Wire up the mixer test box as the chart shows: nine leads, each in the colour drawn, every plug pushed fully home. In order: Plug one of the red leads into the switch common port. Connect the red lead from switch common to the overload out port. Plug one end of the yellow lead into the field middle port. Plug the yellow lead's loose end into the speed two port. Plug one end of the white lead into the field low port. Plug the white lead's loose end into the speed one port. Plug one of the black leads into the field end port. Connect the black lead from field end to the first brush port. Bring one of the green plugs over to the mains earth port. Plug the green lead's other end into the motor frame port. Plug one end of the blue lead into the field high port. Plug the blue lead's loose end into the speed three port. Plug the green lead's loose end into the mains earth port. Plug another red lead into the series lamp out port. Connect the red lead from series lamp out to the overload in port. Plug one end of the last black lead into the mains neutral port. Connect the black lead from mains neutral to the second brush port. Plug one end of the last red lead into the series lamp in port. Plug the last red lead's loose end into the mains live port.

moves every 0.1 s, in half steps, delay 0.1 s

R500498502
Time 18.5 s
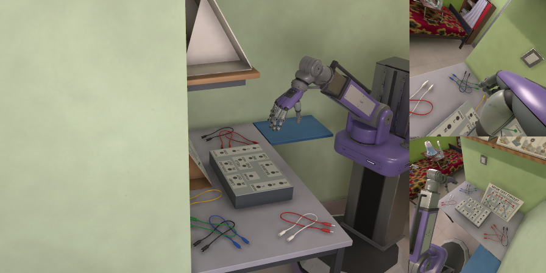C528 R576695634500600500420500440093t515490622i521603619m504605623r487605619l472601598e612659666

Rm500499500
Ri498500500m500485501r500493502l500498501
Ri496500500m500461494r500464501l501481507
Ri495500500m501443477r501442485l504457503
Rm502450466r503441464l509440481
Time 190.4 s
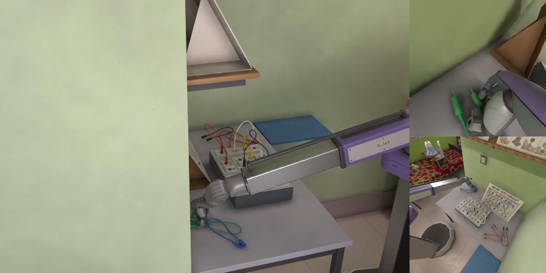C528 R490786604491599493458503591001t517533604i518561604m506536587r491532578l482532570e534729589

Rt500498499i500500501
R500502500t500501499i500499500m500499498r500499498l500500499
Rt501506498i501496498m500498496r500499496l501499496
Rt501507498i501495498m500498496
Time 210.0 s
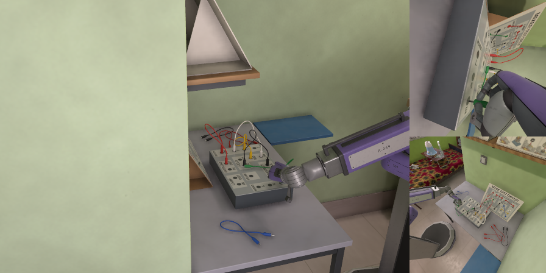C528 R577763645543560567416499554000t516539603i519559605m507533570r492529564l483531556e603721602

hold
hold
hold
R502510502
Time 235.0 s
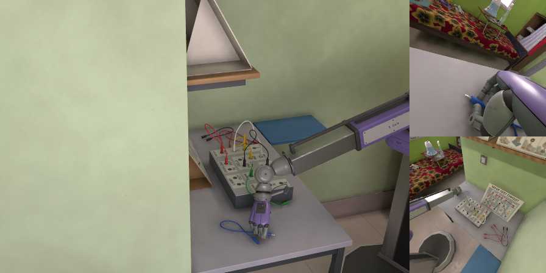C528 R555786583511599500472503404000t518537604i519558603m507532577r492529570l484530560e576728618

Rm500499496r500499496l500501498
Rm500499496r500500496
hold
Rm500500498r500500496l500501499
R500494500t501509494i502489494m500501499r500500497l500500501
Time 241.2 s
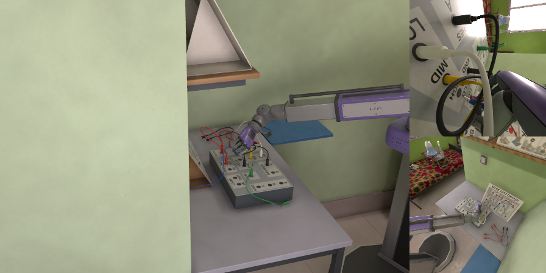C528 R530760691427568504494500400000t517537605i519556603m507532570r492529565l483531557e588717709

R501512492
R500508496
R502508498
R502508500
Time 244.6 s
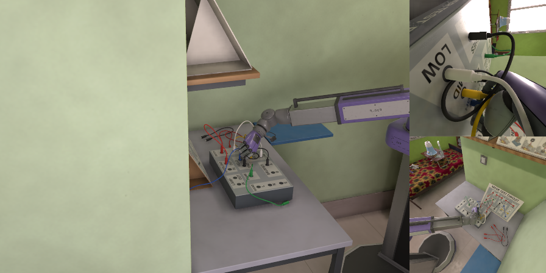C528 R536765692427569504494499400000t515537604i519556604m507532570r492529565l483531557e593721709

R502498498t502493500i499510501m500501512r499502508l500501509
R514484497t501491502i498511502m499503512r500502507l499501507
R529468495t501490503i498512502r500501505
R545452495t502493500i499508501m500503504r500501503l499500502
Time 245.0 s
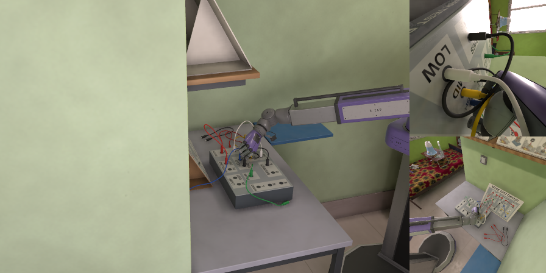C528 R537763692427568504494500400005t517530605i518565605m506534584r492530574l482532565e596719709

R553442495r499501503l500501505
R543440496t500500498l500501505
R526442497t499504499i500498499
R517432496t500508498i501493498m500499497r500499497l501500499
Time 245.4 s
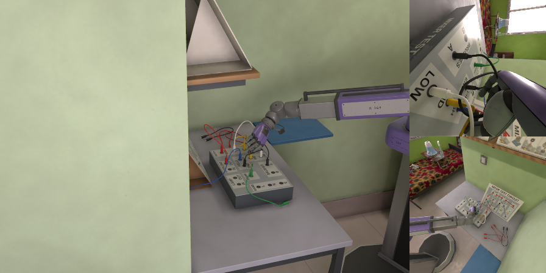C528 R546752691427568505494500400013t518526604i517571605m507537586r491531578l482532569e605708707

R513420491t501511497i502488496m500498496r501499496l501499496
R501410476500500496500t500499501i500500501m500500501r501500500l500500502
R484414462499502490500i499504502r500501502l500501502
R472434459497510474500
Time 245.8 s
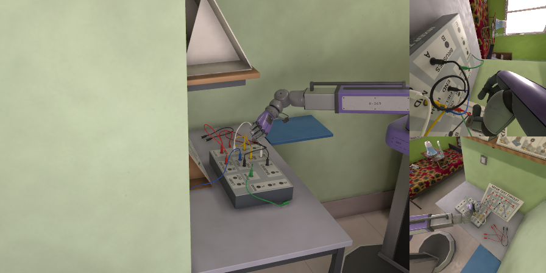C528 R546734686429571505493500400006t518530604i518566605m507536586r492531577l482532569e604693703

R468460464496516457500l500500502
R465474468494518447500l500500501
R463480468492520447500l500500501
R458484463489524449500
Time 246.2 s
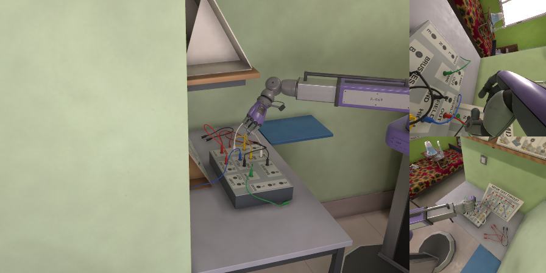C528 R541728681453588508483500401009t518528604i518567605m507536587r491532578l482532570e588681697

R452488457489530453500
R445492448493536471500
R438496437501542494500
R446502438512538519500
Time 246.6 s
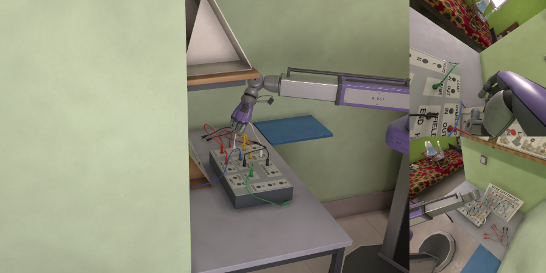C528 R531727671481598510462502408009t518528604i518567605m507536587r491532578l482532570e572677686

R457506445522532537500
R470508457529524545500
R474510461533520548500
R476512463535518548500
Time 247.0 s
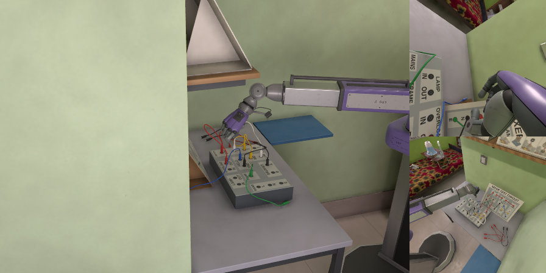C528 R521728661461585534440504420009t518528604i518567605m507536587r491532578l482532570e580682667

R476518463534516544500
R468530458525510533500
R464542456512504517500
R473550469505500507500
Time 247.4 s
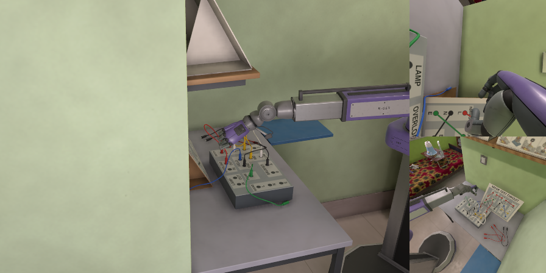C528 R513734653447569550433503426009t518528604i518567605m507536587r491532578l482532570e581694652

R489548487
R500530498
R502510500
hold
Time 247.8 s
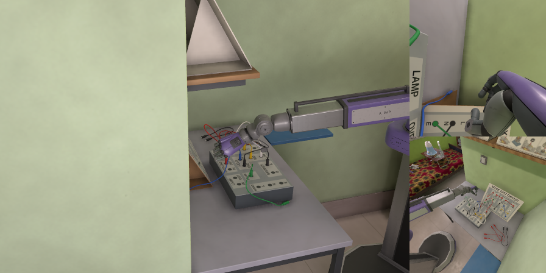C528 R512741651447568551433503426009t518528604i518567605m507536587r491532578l482532570e580700650

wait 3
R502498502
hold
R502498502
hold
hold
B503499500
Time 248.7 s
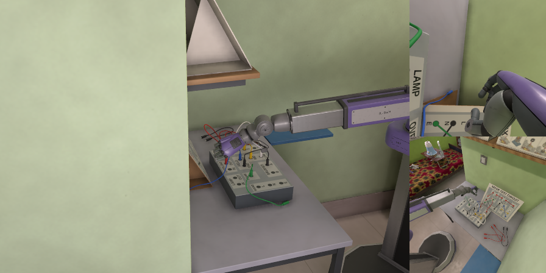C528 R512741651447568551433503425009t518528604i518567605m507536587r491532578l482532570e580700651

B514495500
B528489500
B540484500
B547482501
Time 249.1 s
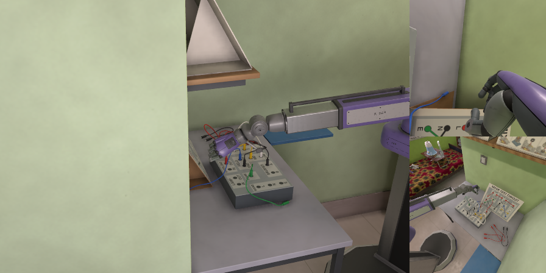C528 R501740648446567551433503425009t518528604i518567605m507536587r491532578l482532570e569700647

B548482501
B541485500
B531489500
B518493500
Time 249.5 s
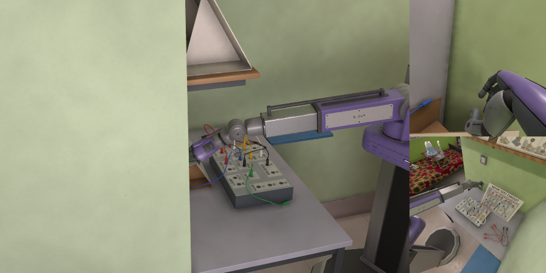C528 R481741642447568551434504425009t518528604i518567605m507536587r491532578l482532570e551700642

hold
hold
hold
hold
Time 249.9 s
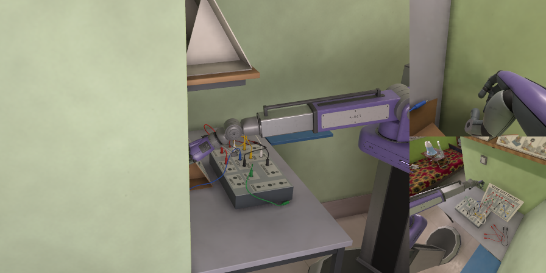C528 R482740643446568551434503425009t518528604i518567605m507536587r491532578l482532570e549700642

hold
hold
R502496500500502500500t500501500i500499500
R502492500500508500500t500504499i501496499
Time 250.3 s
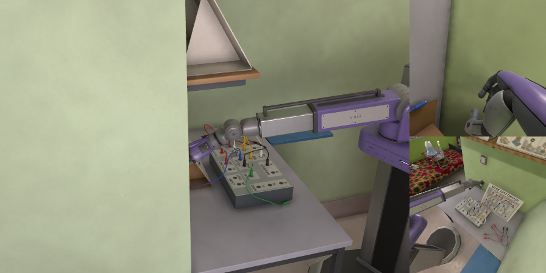C528 R481740642447568551433504426008t518528604i518567605m507536587r491532578l482532570e549700641

R500494500502518500500t500505499i501495499
R498520498502532498500t500504500i501495499
R498554498502544498500i501495499
R498586498502550498500i501496499
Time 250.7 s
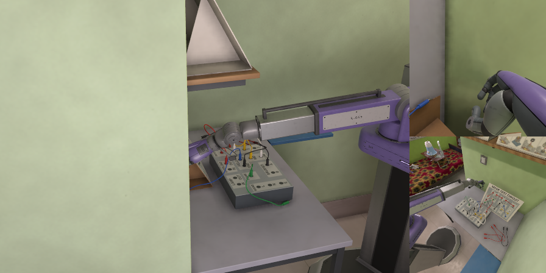C528 R481745642459568561420505441001t518533604i519561604m507536587r491532578l482532570e547703634

R498604500504554500500t500502500i500496499
R496606500504552500500t500503500i500496500
R498598500502546498500t500504500i500496500
R498578500502534498500t500504500i501496499
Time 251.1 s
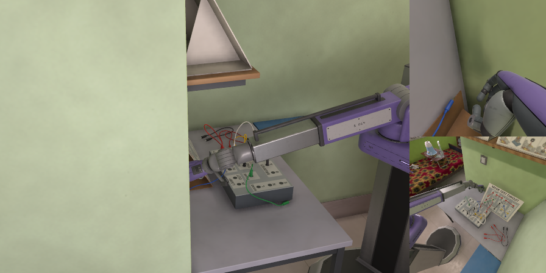C528 R481766643483567572404506472000t518536604i519556604m507536587r491532578l482532570e539722622

R500558500502524498500t500504500i501497499
R502530500t500503500
R502510502500506500500t500503500
Rt500503500
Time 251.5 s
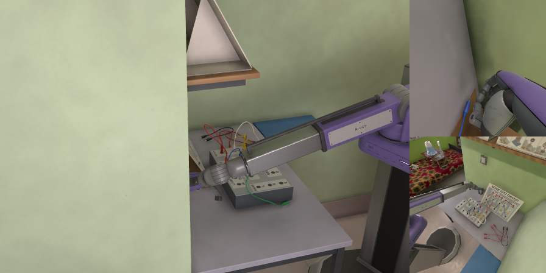C528 R481774643492566574402507484000t517540605i520553603m507536587r491532578l482532570e536729618

Rt500503499
R502498500t500503499
R497500508t500499499
R490504523t500500498i500497498m500499498r500499497l501500499
R484508535m500498496r500499496l501499497
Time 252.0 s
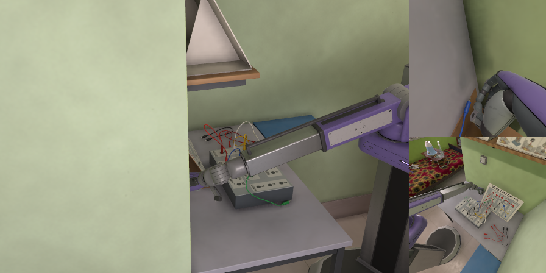C528 R481774644492566574402507484000t517541604i520554603m507536587r491532578l482532570e534729620

R482508538t501508495i501492495m500498496r500499496l501499496
R482508536t501504498i501496498m500498496r500499496l502499496
R482508538t501502499i500499499m500498496r500499496l502500496
R484508537m500499496r500499496l501500497
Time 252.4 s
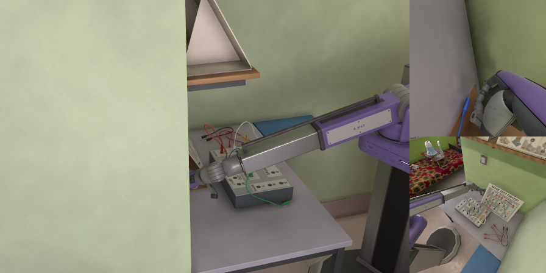C528 R477777651492566574402507484000t517541603i521551602m507534582r492530574l483531565e531731626

R488506537t500501499r500499496
R490504539i500499499m500500498
R490504537
R491506529r500500498l500500501
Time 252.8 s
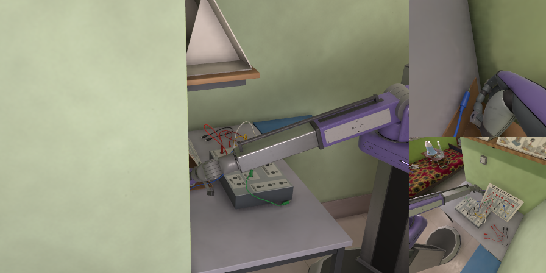C528 R474778660492567574402507484000t517540603i520552601m507533578r492529571l483531562e528733633

R496512518
R501518506r500500499
R502520500
R505514492
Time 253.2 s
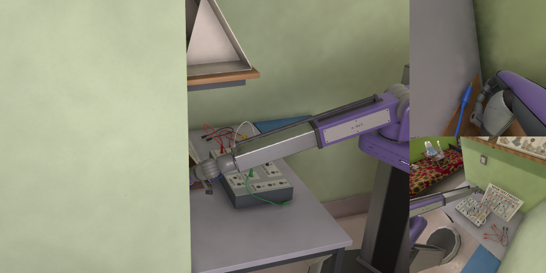C528 R473781662492566574402507484000t517540603i520552601m507533578r492529571l483531563e527736635

R510506479
R513500469
R516498465
R518498464t501505498i501497498m500501501l501500501
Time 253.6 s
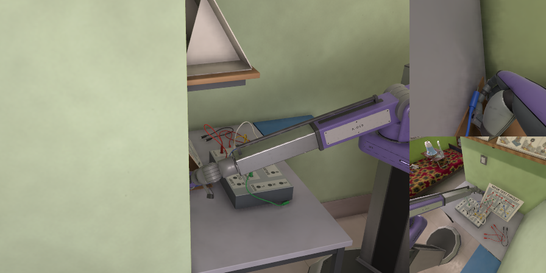C528 R475783657492566574402507484000t517540603i520552601m507533578r492529571l483531563e529737630

R524498462t502512493i502491494
R526500461t503518488i503486489m500500498r500500497l501500499
R528500463t502514490i502488491m500499496r500499496l501500497
R528500461t502510494i502492494m500499496r500499496l501500497
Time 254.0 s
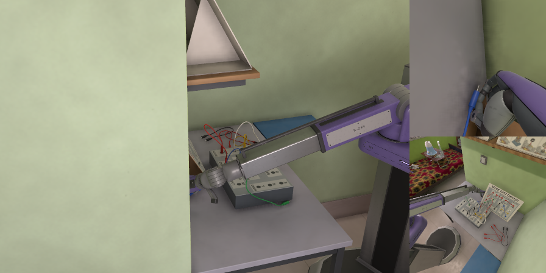C528 R479783650492566574402507483000t517543603i520551601m507534577r492529570l483531562e534737623

R528500461t502507496i501493496m500499496r500499496l501500497
R528500461t502509494i502492494m500499496r500500496l501500497
R530500463t502511493i502490493m500500496
R532500465t503513491i503489491m500500497r500500497
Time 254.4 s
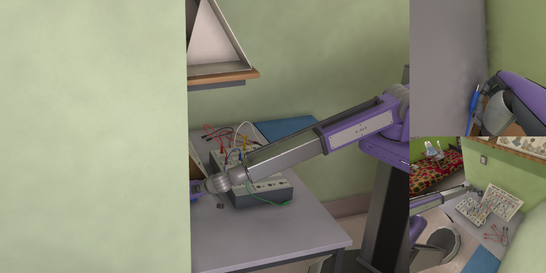C528 R485784642492566574402507483000t516542603i520551602m507532572r492528565l483530558e539737616

R532500463t503514490i503487490
R532500463t504516488i504486488
R532498463t503511492i503490492m500499498r499500497l500500498
R525498471t503506496i502494495r499500496l500500497
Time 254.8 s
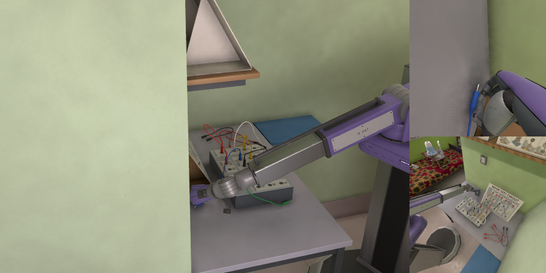C528 R492784633492566574402507483000t516543602i520551602m507532570r492528563l483530556e545737610

R514498485t502501499i501499498m500499498l500500497
Rt501498500i501501499m500501500r500501500l501501501
Ri501501500m500501504r500501503l501501505
Ri500501500m500501506r500501505l501500507
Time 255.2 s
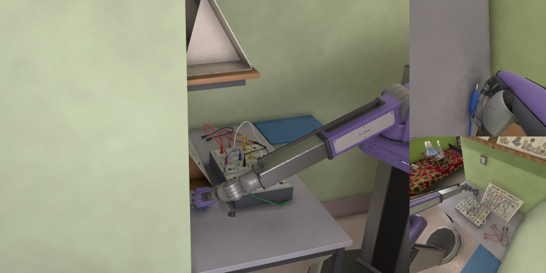C528 R494784631492566574402507484000t517541603i521552601m507532569r492529562l483531554e547737608

Rm500501506r499501505l501500507
Rt502508496i501494496m500501505r499501504
R502496502t502511493i502491493r499500501
R500482504t501504497i501498498m500501503r500500502l500500502
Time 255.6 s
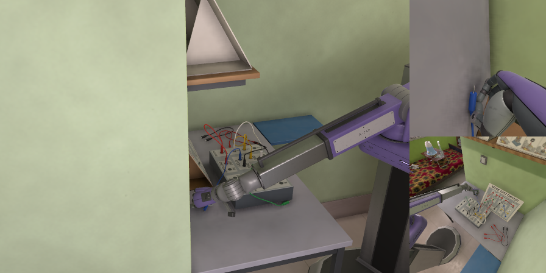C528 R494784631492566574402507484000t517542602i520551600m507533576r492530569l483531561e547737608

R499468506t500494501i499509503m499501503r500501503l500500505
R500458504498500500500t500485502i498518505m499500507r500501503l500502509
R498452502494504499500m499502508r500501503l500502507
R490438497484510498500t500490502m500501503r499501503l500501505
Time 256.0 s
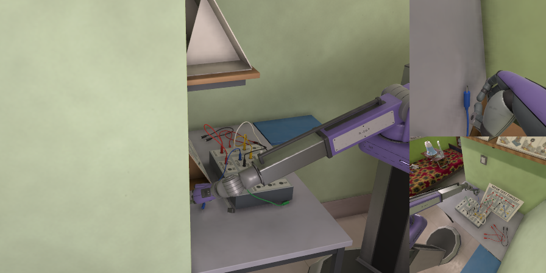C528 R493777632492567574402507484002t517532603i519564604m506534582r492531574l482531567e546730609

R484428496474518497500t500497501i499503501m500501503r499501503
R475422493464524498500t500499500m500501502
R469424491460526500500i499500500r500500501
R469436491462524502500t500501500
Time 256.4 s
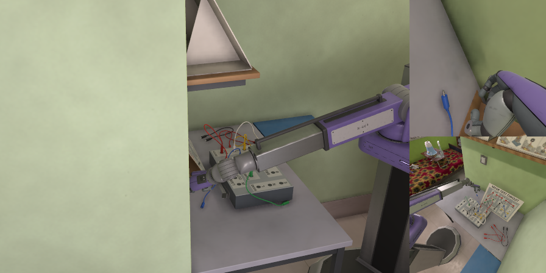C528 R489762629504583556400506498011t517527604i518570605m506536586r491532578l482532570e538712612

R473450491466522502500
R480470496472518503500t500501500
R488486499480514502500
R496494500490508501500
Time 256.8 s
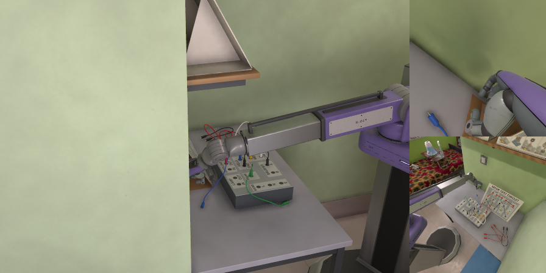C528 R485756628508592539401505509010t517528604i517569605m506536586r491532578l482532571e532703615

hold
R502498500
hold
hold
B496501500
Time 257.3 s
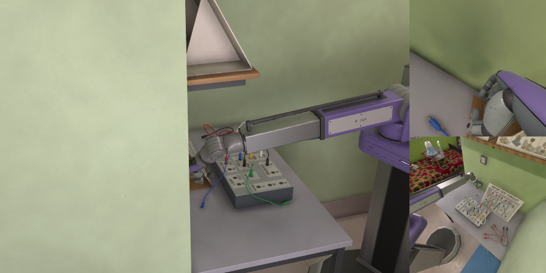C528 R484755627509593536401505511010t517528604i517569605m506536586r491532578l482532571e532703616

B484506500
B470511499
B461515499
B461515499
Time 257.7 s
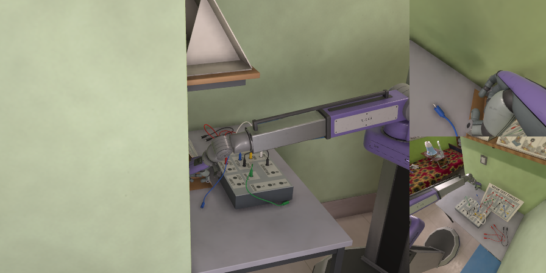C528 R496755631509593536401505512010t517528604i517569605m506536586r491532578l482532571e544702620

B469512500
B483506500
hold
hold
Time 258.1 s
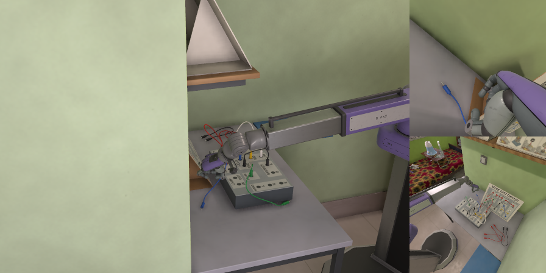C528 R504755634509593536401505512010t517528604i517569605m506536586r491532578l482532571e552703622

hold
hold
R502486502494504501500
R500482502488508503500
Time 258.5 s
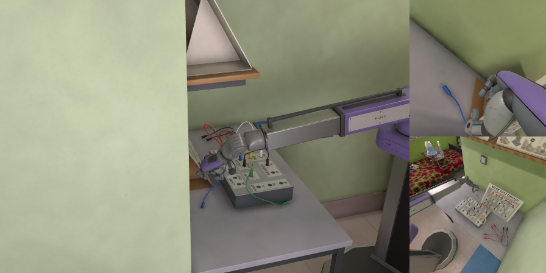C528 R504754634509594533401505513010t517528604i517569605m506536586r491532578l482532571e552702622

R496494502479514504500
R494516501471518507500
R492542501465522510500
R492558499463524512500
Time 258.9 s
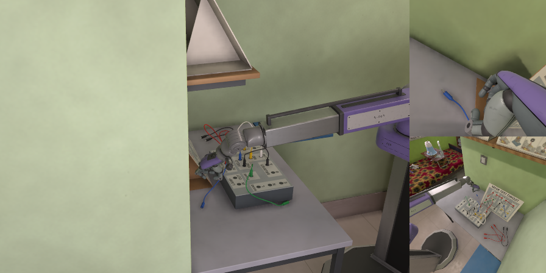C528 R503758633508599515403504523010t517528604i517569605m506536586r491532578l482532571e551704627

R492564499465524512500
R494560501469520513500
R496552502475516509500
R500540500485510507500
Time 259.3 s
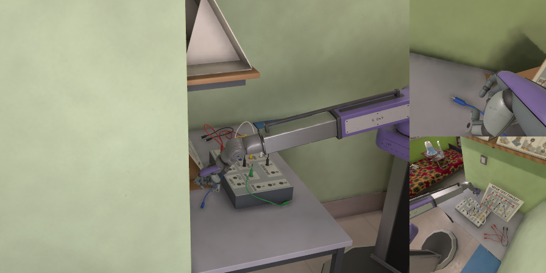C528 R501771632501600492407504536010t517528604i517569605m506536586r491532578l482532571e552715633

R500522500494504503500
hold
hold
hold
R496508496502502498500
